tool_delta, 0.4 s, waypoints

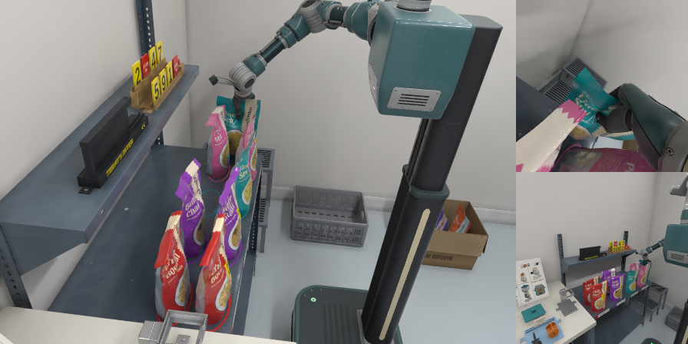R -36 682 1410, 0 100 -4, 5 4 100, 1, tips 18 47 121, 22 64 128, 3 63 127, -13 67 122, -28 83 110. Base. Camera 850, 3 55 84, 100 -5 0

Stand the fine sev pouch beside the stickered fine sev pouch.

R500501478500500500499t501511495i499490498m500497499r500499500l500500500 B500500500
